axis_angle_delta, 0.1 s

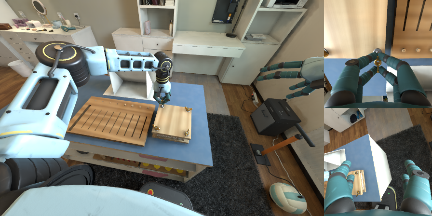R 554 -284 1092, 51 27 -82, -7 -93 -35, 112, tips 19 -66 131, 19 66 131, -19 66 131, -19 -66 131. L 537 144 893, 1 0 -100, -9 100 0, 0, tips 18 6 130, 19 -7 131, -19 -6 130, -19 7 130. Base. Head 17 50. Camera 128 21 1330, 62 19 -76, 29 -96 0

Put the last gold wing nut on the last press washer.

right position: 0.0 0.0 0.0; rotation: -0.74 -0.61 -0.30 0.1; thumb: 0.0 0.1 0.1; index: 0.0 0.0 0.0; middle: 0.0 0.0 0.0; ring: 0.0 0.0 0.0
left position: -1.3 0.0 -0.6; rotation: -0.05 0.99 0.13 0.2; thumb: 0.0 -2.7 -1.9; index: 0.0 4.0 -3.6; middle: 0.0 4.0 -3.5; ring: 0.0 -4.0 -3.5
base: 0.0 0.0 0.0
